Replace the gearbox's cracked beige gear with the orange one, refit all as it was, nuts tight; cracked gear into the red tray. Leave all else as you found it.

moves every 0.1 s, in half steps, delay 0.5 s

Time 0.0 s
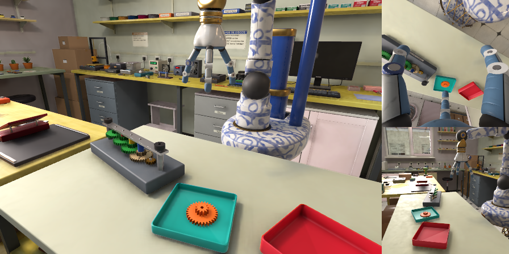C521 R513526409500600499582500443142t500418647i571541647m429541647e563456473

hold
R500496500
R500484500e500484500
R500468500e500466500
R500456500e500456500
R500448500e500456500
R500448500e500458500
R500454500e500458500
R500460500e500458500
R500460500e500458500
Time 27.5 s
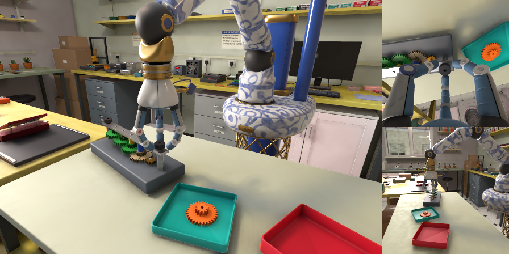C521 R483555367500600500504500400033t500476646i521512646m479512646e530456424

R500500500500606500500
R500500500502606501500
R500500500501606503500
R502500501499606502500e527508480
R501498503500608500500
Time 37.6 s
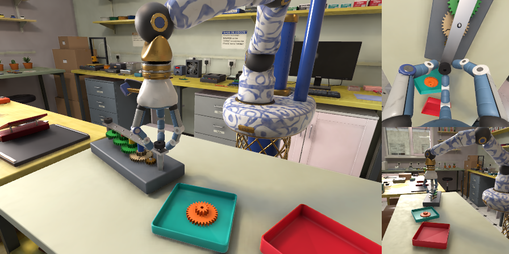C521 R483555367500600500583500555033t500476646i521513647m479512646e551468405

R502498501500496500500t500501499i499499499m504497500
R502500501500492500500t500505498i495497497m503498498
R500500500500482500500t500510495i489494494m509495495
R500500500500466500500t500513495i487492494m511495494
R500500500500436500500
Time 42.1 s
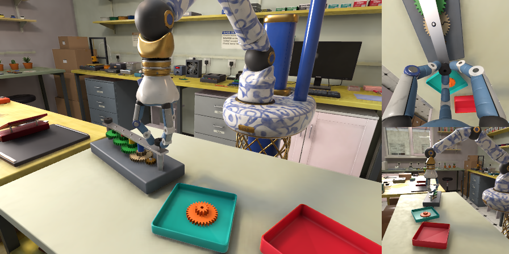C521 R483553368500600500600500505020t500482647i515509647m484510646e521457431

R569492533502530501500
R578494538503534499500i487493493m513492493
R581498541501536498500t500511495i486492492m514491492
R581500541501536498500t500513494i484491491m516490491
R580508538501534498500i484491491m517490490
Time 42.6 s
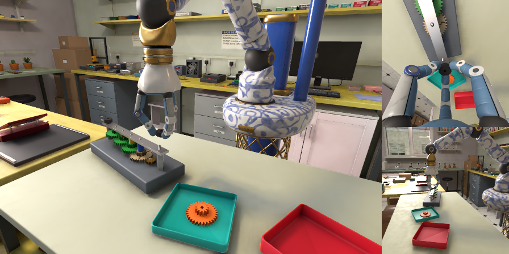C521 R485547369500600499600500501020t500482647i515509647m484510646e523453434

R577518536501534498500
R569534533500536500500
R561550530500536500500
R549564524501534498500
R538576518501534498500
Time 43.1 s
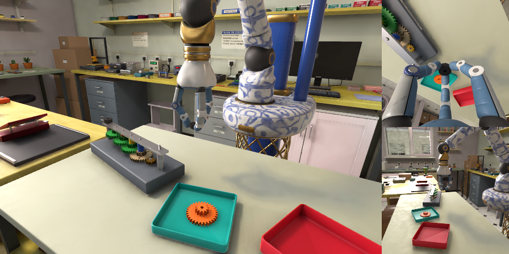C521 R506546379499600500596500470020t500482647i515509646m484509646e537441441

R524582511500534500500
R515582507500532500500
R507566504500526500500
R501546503500518500500
R502528501500510500500
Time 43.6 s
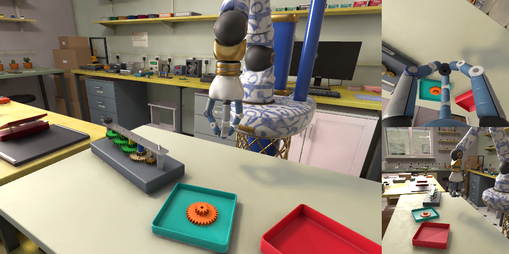C521 R524557387500600500581500441020t500482647i515509646m484509646e545438442

R500516500t500509496i489494495m512493494
R500506500
hold
Rt500511495i487493493m514492493
R500502500t500512495i485492493m515491492
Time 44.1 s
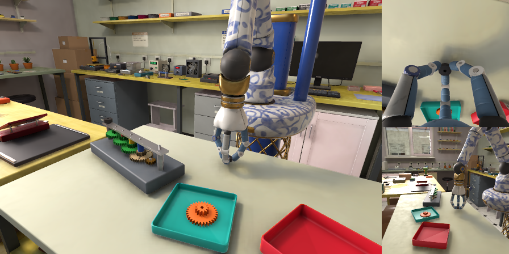C521 R527577389500600500563500422020t500482647i515509646m484509646e542446430

Rt500510496i488494494m512493494
R500500500t500503498i496498498m504498498
Rt500499500i501500500m499500500
Rt500498500i501501500m499501500
Rt500498500i502501500m499501500
Rt500498500i502501500m498501500
Rt500495500i506503500m495503500
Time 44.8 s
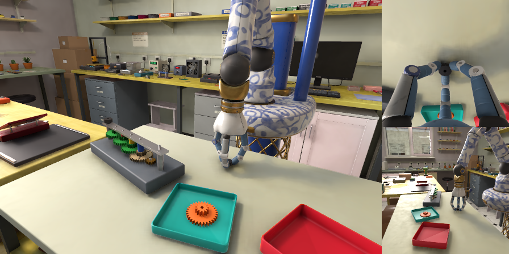C521 R528579389500600500561500421021t500482647i515509646m484510646e541447429

Rt500494500i506503500m494503500
Rm496502500
hold
R500496500
R500484500
R499466502500504500500
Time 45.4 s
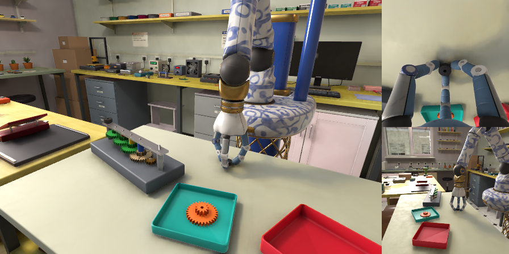C521 R528579389500600500561500421030t500477647i519512647m480512646e541447429

R494442501500530500500
R489422502500556500500
R478416505500570500500
R464418508500576500500
R446428513500576500500
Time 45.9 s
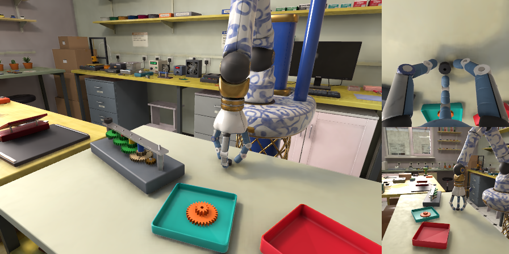C521 R528576389500600500561500421037t500473647i523514647m477514646e542446430

R430442519502576501500
R418460520502576501500
R412476522500576500500
R409488522500576500500
R408496524502574501500e476516478
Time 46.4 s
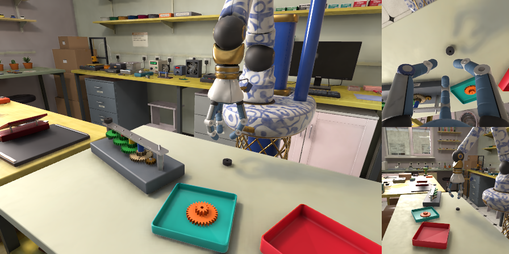C521 R521556390500600499509499400038t500473647i523514647m477514646e549438441

R408500524502574501500
R408502524500576500500
R408500524499576502500
R407500523501576503500
R408500524502574501500
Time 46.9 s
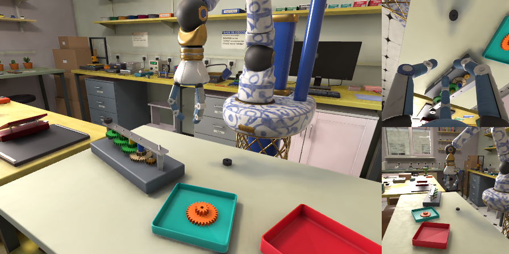C521 R499548396500600500441500419038t500473647i523514647m477514646e546437444

R408502524499574502500
R408500524499576502500
R408500524501576503500
R408502524501574503500
R408504524501574503500
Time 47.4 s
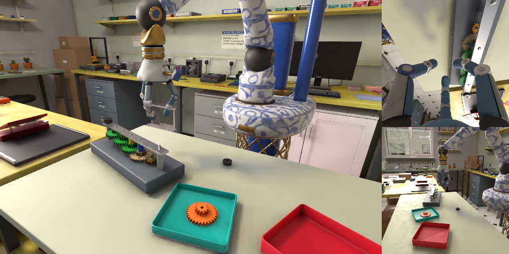C521 R474548402501600500403501477038t500473647i523514647m477514646e536444437

R418506520499568502500
R431510517499556502500
R459512512499534502500
R487512506
R500506500
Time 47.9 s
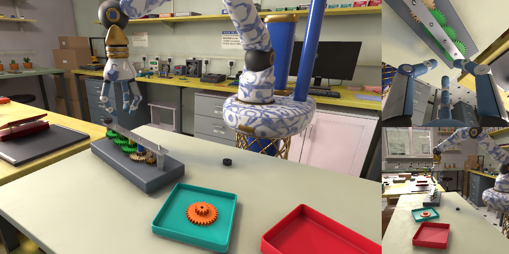C521 R448548409500600500411500546038t500473647i523514647m477514646e522455431

hold
hold
hold
hold
R500500500
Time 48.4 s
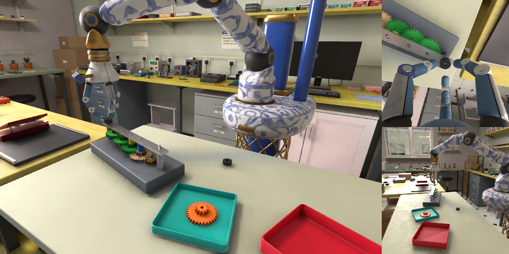C521 R436551412500600500432500574038t500473647i523514647m477514646e512466430

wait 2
R500500500500508500500
R500500500500518500500
R500500500500524500500
R500500500503526499500
R500506500503522499500
R500512500500514500500
R500520500
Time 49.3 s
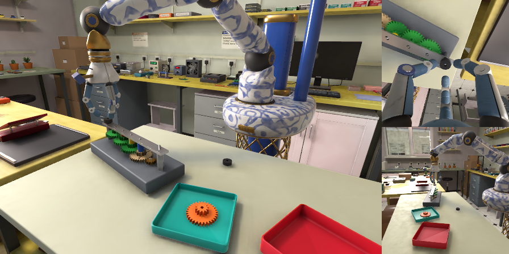C521 R436551412500600499435500576038t500473647i523514647m477514646e512466430

R500522500
R500516500
hold
hold
hold
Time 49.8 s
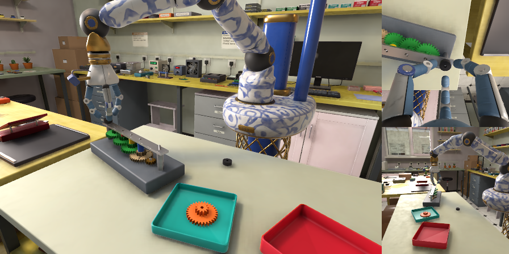C521 R436552412500600500450500587038t500473647i523514647m477514646e512467429

Rt500503500i498498500m502499500
R500498500500498500500t500505500i496497500m503498500
Rt500505500m503498500
R500500500500498500500t500505500i496498500m504498500
R500500500500496500500t500505500i495498500m504498500
R500500500500494500500t500505500i495498500
R500500500500482500500t500501500i495497500m504498500
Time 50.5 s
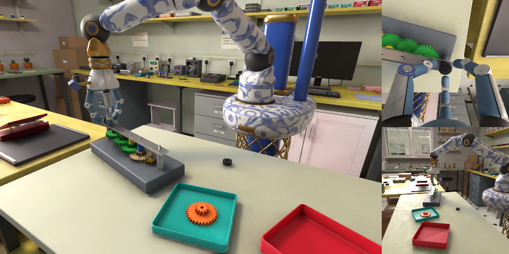C521 R436555412500600500450500587037t500473647i523513647m477513646e512468428

R502500501500464500500i500500499m504498500
R502500501501434498500t500502499i498498499m500499500
R502500501501408498500t500508497i492494496m505497497
R500500500498396499500t500513495i486490493m511494494
R499500502498394499500t500515493i482488490m516493491
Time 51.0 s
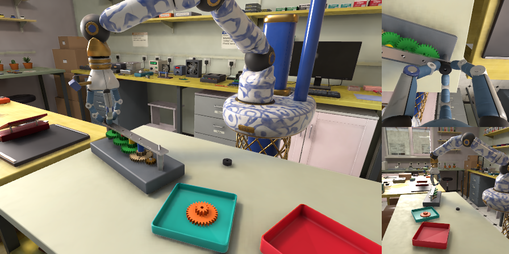C521 R436555412500600500447500585024t500481647i517510647m482511646e512468428

R499498502498394499500i484488490
R500498500500394500500
R500498500500394500500i484487491e493496515
R500498500498392499500m516495493
R500498500499392497500
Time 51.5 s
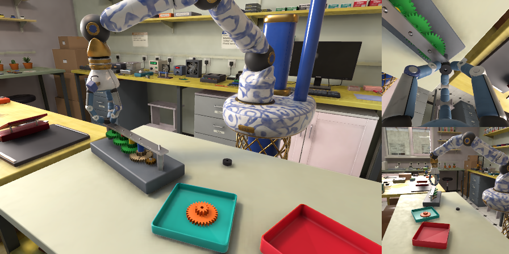C521 R436555412500600500406500534021t500482647i515511647m483508646e510466432

R500498500499394497500
R501498498500394500500
R501498498498394499500
R501498498498394499500i484486490m516496492
R501498498498392499500
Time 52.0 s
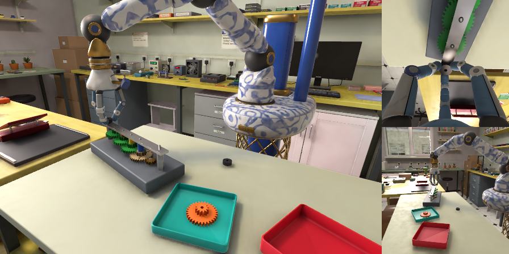C521 R436555412500600500420500440020t500483646i515510647m484508645e508464438

R501498498500392500500
R501498498500394500500
R503498499498394499500
R503498499498392499500
R503498499500392500500
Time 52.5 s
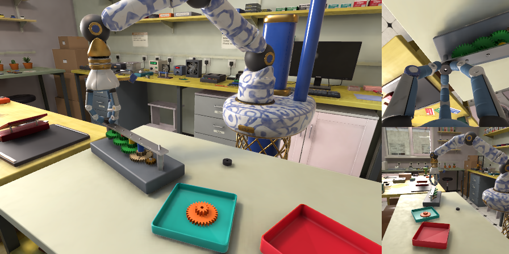C521 R436555412500600500507500400020t500482646i515510647m484508646e505464444

R503498499500400500500
R502498501498438499500
hold
R502498501500498500500
hold
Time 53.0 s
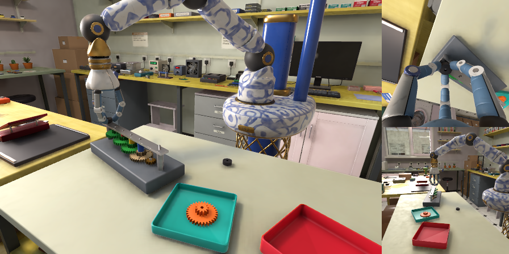C521 R436555412500600500588500453020t500482647i516509647m484508646e502464450

Rt500510496i488490493m512497495
R503498499500502500500t500504499i496496498m504499499
R503498499500506500500t500499500i501500500m499500500
R502498501500520500500i501501500m499501500
R500498500500540500500t500499499i501501499m498501499
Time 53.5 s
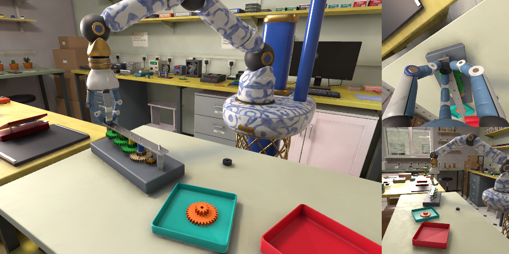C521 R436555412500600500600500499020t500482647i516509647m484508645e501465453

R500500500500568500500t500499499i501501499m498502499
R502500501500592500500t500496499i504503499m496503500
R502500501502602501500t500496500i504503500
R500500500502604501500t500497500i503502500m498502501
R500500500500606500500e511500472
R500498500500606500500
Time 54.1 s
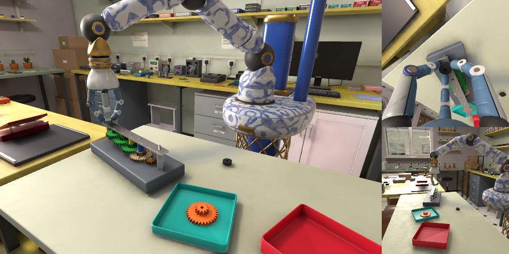C521 R436555412500600500599500483024t500479647i518510647m483509646e501464452

R500498500502604501500i499499500
R499500502502606501500
R500500500500604500500
R500500500500604500500
R500500500502606501500
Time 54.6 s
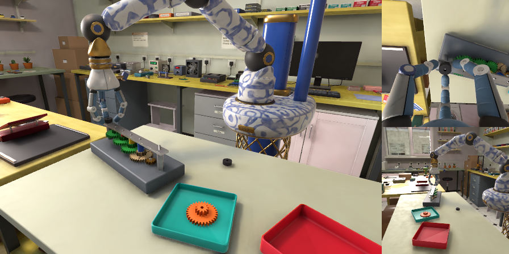C521 R436555412500600500546500411033t500475646i522513647m479512646e504464446

R500500500502604501500
R500498500502604501500
R499498502500604500500
R500500500499604502500
R500500500502604501500
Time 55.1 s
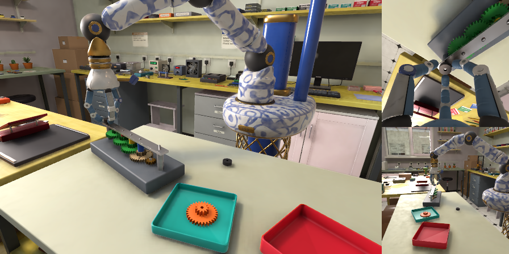C521 R436555412500600500451500413033t500475646i521512647m479512646e507464440

R502500501502606501500
R500500500502606501500
R499498502501604503500
R500500500501606503500
R500500500500606500500
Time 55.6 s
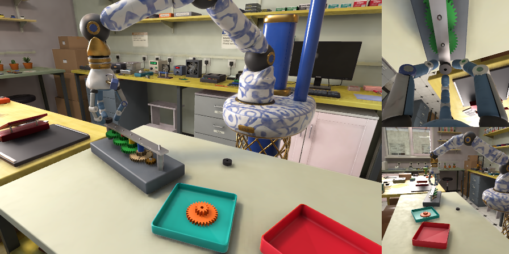C521 R436555412500600500400500492033t500475646i521512647m479512646e509465435

R500500500500604500500
R500500500502604501500
R502500501502604501500e510516473
R500500500501604503500
R500498500501598503500
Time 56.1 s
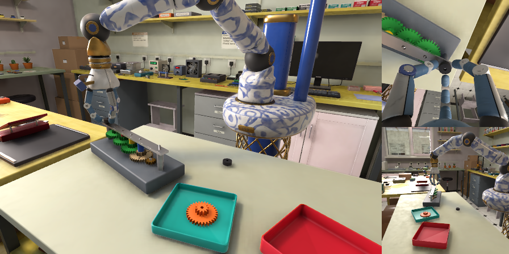C521 R436555412500600501438499579033t500475646i521512647m479512646e512468429

R500498500500562500500
R500500500500522500500
hold
hold
Rt500502500i498499500m501499500
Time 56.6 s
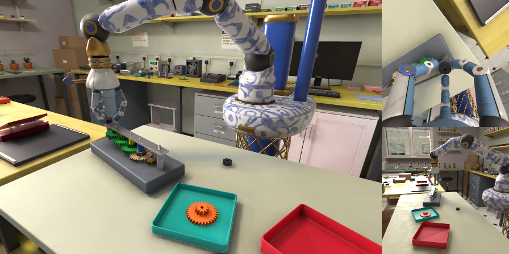C521 R436555412500600500531500595032t500475646i521512647m479512646e514471423

R500500500500498500500t500505500i496498500m503498500
Ri496498500
R500500500498498499500t500505500i496497500m504498500
R500500500498496499500t500505500i496497500m504498500
R500500500500492500500t500499500i499500500
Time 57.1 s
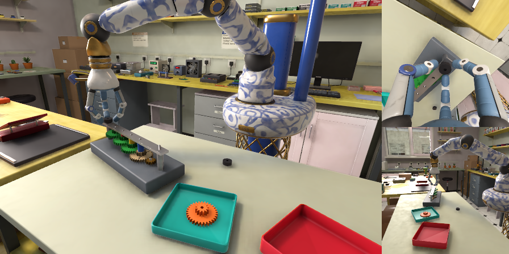C521 R436555412500600500556500583032t500475646i521512647m479512646e514472422

R500500500500482500500t500503499i496498498m503498499
R500502500500466500500t500508496i490494494m509495495
R500500500500434500500t500513494i484490491m514492492
R501500498500408500500t500513494i485489491m516492491
R500498500498396499500m515492492
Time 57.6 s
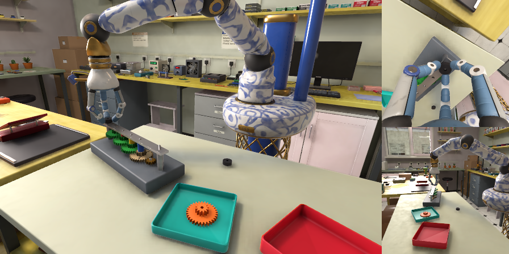C521 R436555412500600500553500585023t500481647i517510647m482510647e514472422

R502498501498394499500
R502498501498392499500
R502498501500394500500
R501498498500394500500
R503498499498394499500
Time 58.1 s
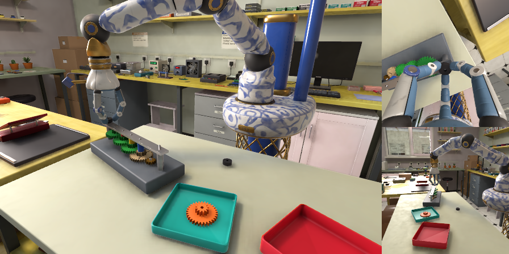C521 R436555412500600500500500600020t500482646i515510646m484509646e513470425

R502498501498394499500i486488491
R502498501498394499500
R502498501501394498500e493498515
R502498501501394498500
R503498499498392499500
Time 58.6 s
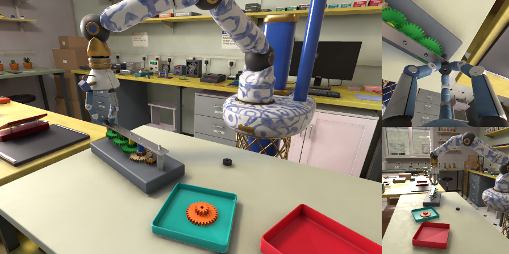C521 R436555412500600500416500554020t500482646i515510646m484509646e511467430

R502498501498392499500
R502498501498394499500
R502498501498394499500m513492492
R502498501500392500500i487487491
R502498501500394500500
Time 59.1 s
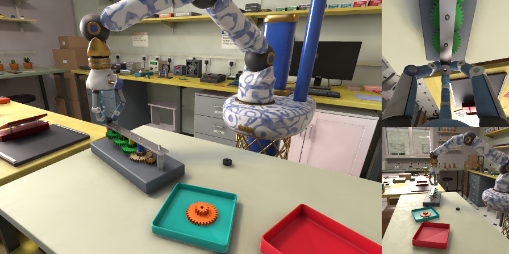C521 R436555412500600500409500459020t500482646i515510646m484509646e509465436

R500498500498394499500
R500498500498394499500
R500498500500394500500
R500498500500394500500
R500498500498392499500
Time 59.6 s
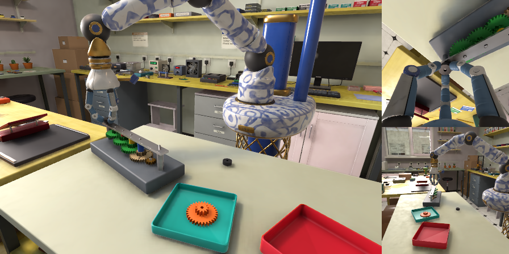C521 R436555412500600500485500401020t500482646i515509646m484509645e506464442

R500498500498394499500
R500498500498394499500
R501498498498394499500
R501498498497394501500t500513494i487488492m512492494
R500498500497400501500e493500515
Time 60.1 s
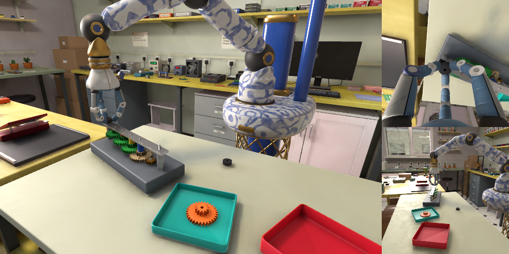C521 R436555412500600501575500433020t500481646i515509646m485509645e503464448

R501498498500438500500
R501498498500478500500
hold
hold
R501498498500502500500t500510495i489491494m509493495
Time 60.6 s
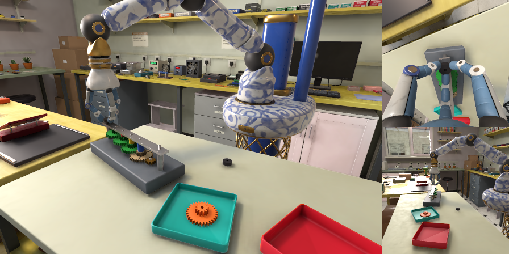C521 R436555412500600500597500526020t500482646i516509646m485509645e500465454

R501496498500506500500t500503498i496497498m503498498
R501496498500520500500t500499500i501500500m499500500
R500496500500540500500t500499500i501501500m499501500
R500498500500570500500t500499500i501501500m498500500
R500498500500594500500t500498500i501502500m498501500
R500500500500604500500t500497500i502502500m497501500
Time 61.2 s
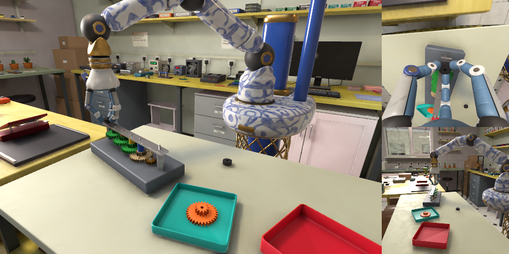C521 R436555412500600500590500543020t500482646i516508646m485509645e500465454

R502500501503608499500i502502499m498501500
R502500501503608499500m498501500
R500500500502608501500t500499500i501501500
R499500502500608500500m498500501
R499500502500608500500m498500501
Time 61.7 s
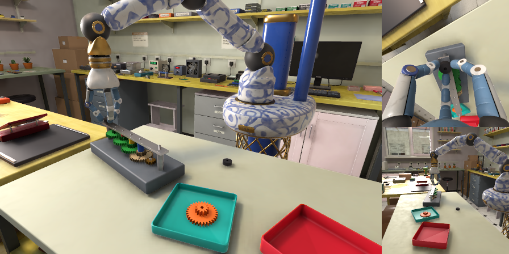C521 R436554412500600500600500495026t500478647i519510647m483511646e501464452

R500500500502606501500
R501500498502606501500
R500500500500606500500
R499500502500608500500
R500500500501608498500
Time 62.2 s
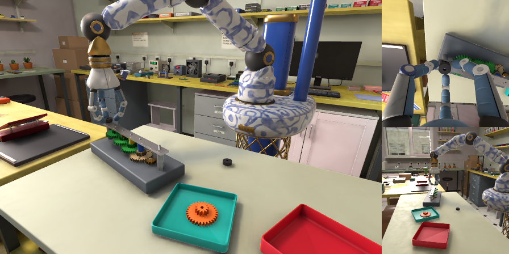C521 R437554412500600500549500413031t500476647i521512646m481512646e504463446

R502500501503606499500
R500500500502606501500
R500498500501608503500
R499500502502608501500
R500500500500606500500
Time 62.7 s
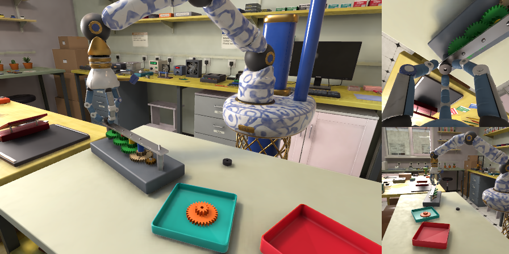C521 R436555412500600500453500412032t500476647i521512647m479512647e507464441

R500500500500606500500
R502500501502608501500
R500500500502606501500
R500500500502606501500e510514473
R500500500500606500500
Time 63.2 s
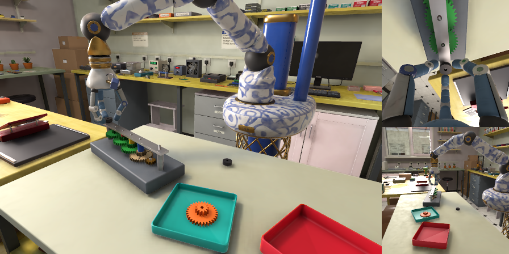C521 R436555412500600500400500493032t500476647i521512647m479512647e509465435

R500500500502608501500
R499498502502608501500
R500500500502606501500
R500500500501608503500
R500500500501600503500
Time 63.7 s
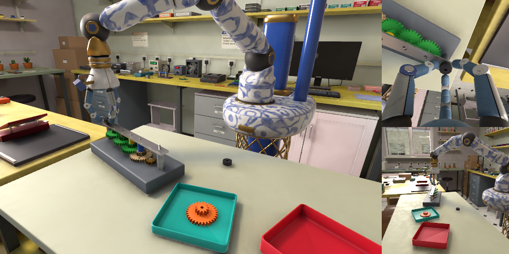C521 R437555412501600500440500580032t500476647i521512647m479512647e512468429

R500500500500562500500
R500500500500522500500
R499500502500504500500
hold
Rt500503500i497499500m503499500
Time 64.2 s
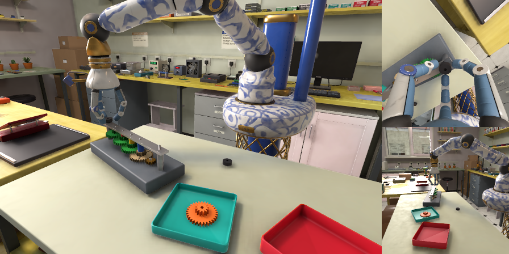C521 R436555412500600500536500593032t500476647i521512647m479512647e514471423

Rt500505500i496498500m505498500
R503500499500498500500t500505500i496498500
R501500498500496500500t500505500i496498500m505497500
Rt500500499i496498500m505497500
R500500500500498500500t500502499i498499499m502498499
